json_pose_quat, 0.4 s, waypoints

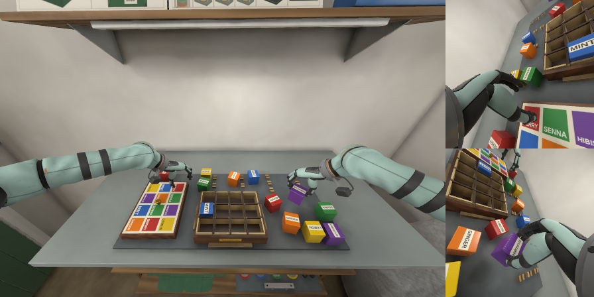R 524 -241 123, 0 0 -100, 65 76 0, 41, tips 13 12 105, 20 66 105, 6 66 105. L 570 198 95, 1 -2 -100, -70 72 -2, 58, tips 13 -4 104, 20 -74 106, 5 -74 105. Base. Camera 157 5 539, 83 5 -56, 6 -100 -1
{"right": {"position": [0.524, -0.241, 0.123], "rotation": [0.002, 0.347, 0.938, 0.000], "gripper": 0.041, "thumb": [0.013, 0.012, 0.105], "index": [0.020, 0.066, 0.105], "middle": [0.006, 0.066, 0.105]}, "left": {"position": [0.570, 0.198, 0.095], "rotation": [0.003, -0.377, 0.926, -0.010], "gripper": 0.058, "thumb": [0.013, -0.004, 0.104], "index": [0.020, -0.074, 0.106], "middle": [0.005, -0.074, 0.105]}, "base": [0.000, 0.000, 0.000]}

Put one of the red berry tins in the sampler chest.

{"right": {"position": [0.528, -0.139, 0.124], "rotation": [-0.001, 0.178, 0.984, 0.002], "gripper": 0.026, "thumb": [0.013, 0.024, 0.103], "index": [0.020, 0.060, 0.104], "middle": [0.006, 0.060, 0.104]}, "left": {"position": [0.636, 0.275, 0.094], "rotation": [0.002, -0.588, 0.809, -0.004], "gripper": 0.059, "index": [0.020, -0.075, 0.105], "middle": [0.005, -0.075, 0.105]}}
